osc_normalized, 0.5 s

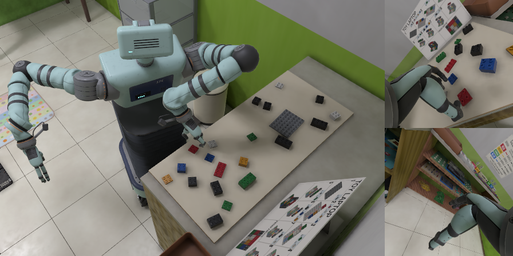R 264 -499 823, 0 0 -100, 100 0 0, 81, tips 13 -10 103, 18 89 104, 3 90 105. L 424 68 887, 0 0 -100, -85 -53 0, 34, tips 13 -7 95, 13 -71 94, 5 -37 63. Base. Camera 1049 -216 1892, -55 24 -80, 41 91 0

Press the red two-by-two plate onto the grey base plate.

[0.003, -0.001, -0.001, 0.000, 0.000, 0.000, -1.00, 0.000, 0.000, 0.000, 0.000, 0.000, 0.000, 0.000, 0.000, 0.000, -0.015, 0.005, -0.178, 0.005, 0.002, -0.001, 0.38, 0.002, -0.010, 0.002, 0.000, 0.004, 0.006, -0.005, -0.002, -0.002, 0.000, 0.000, 0.000]
